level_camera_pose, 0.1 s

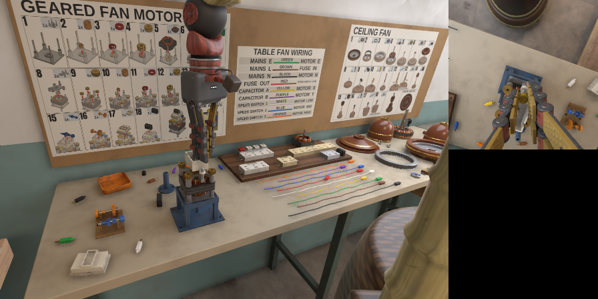R -36 238 523, 0 100 0, -70 0 -72, 13. Camera 459, 2 41 91, 100 -4 0
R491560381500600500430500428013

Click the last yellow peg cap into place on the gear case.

R491560380500600500430500428000
